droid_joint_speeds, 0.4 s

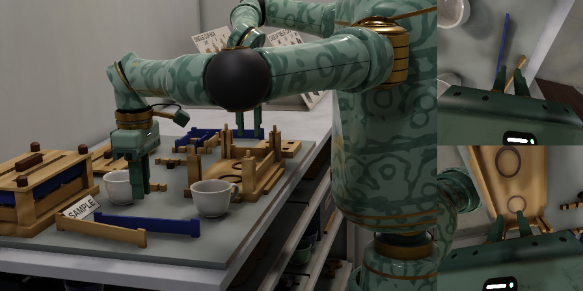R joints 111 35 -103 133 -116 93 -11, 345 -109 125, 0 1 -100, 99 -17 0, 29. L joints 102 54 -97 102 122 -103 72, 501 282 113, 0 0 -100, 13 99 0, 18. Torso joints 284. Base. Camera 165 1401 500, 16 -95 -26, -99 -15 -5

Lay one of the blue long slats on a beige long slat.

[0.29, 0.81, -0.17, 0.05, 0.11, 0.13, -0.85, 0.71, -0.16, -0.22, -0.02, -0.09, -0.19, 0.14, 0.03, 0.84, 0.000, 0.000, 0.000, 0.000]
